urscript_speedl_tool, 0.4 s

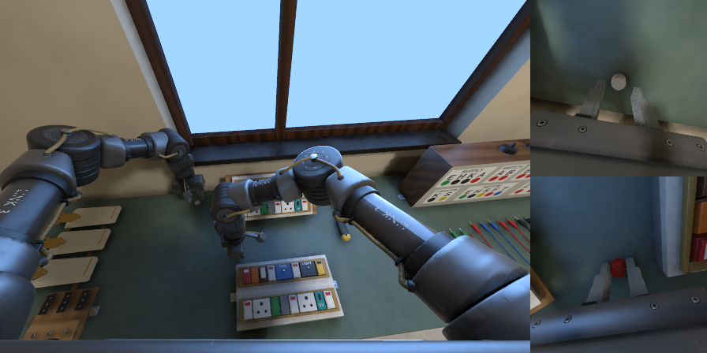R -94 689 265, 0 100 0, 11 0 -99, 23. L -289 657 470, 0 100 0, -99 0 -11, 40. Base. Head 0 48. Camera 705, 0 74 67, 100 0 0

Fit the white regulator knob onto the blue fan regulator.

speedl(in_tool([0.000, 0.000, -0.024, 0.00, 0.00, 0.00]), a=5) # right
rq_move(212) # right
speedl(in_tool([0.000, 0.000, 0.000, 0.00, 0.00, 0.00]), a=5) # left
rq_move(163) # left
set_base([0.000, 0.000, 0.000])
set_head([0.00, 0.00])
